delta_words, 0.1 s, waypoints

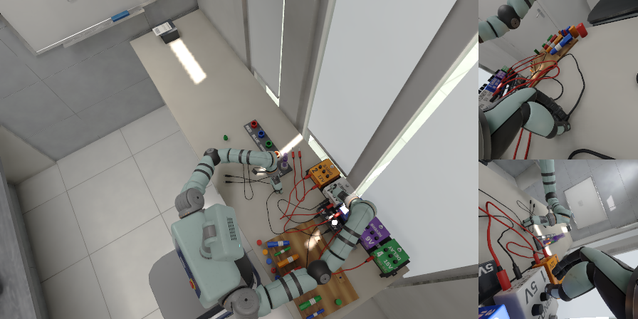R 318 1329 441, 10 92 37, -70 -20 69, 18, tips 13 24 105, 18 55 105, 3 54 105. L 62 1497 526, 0 100 0, -50 0 86, 6, tips 13 -29 105, 17 -47 105, 3 -48 106. Base. Camera 1509, -8 90 42, 100 8 0

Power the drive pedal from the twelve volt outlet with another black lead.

R right 0 tipaway 0 open 1t500500500i500499500m500500500 L down 1 tipaway 0 open 5t500503500i500498500m499498500 B500499500
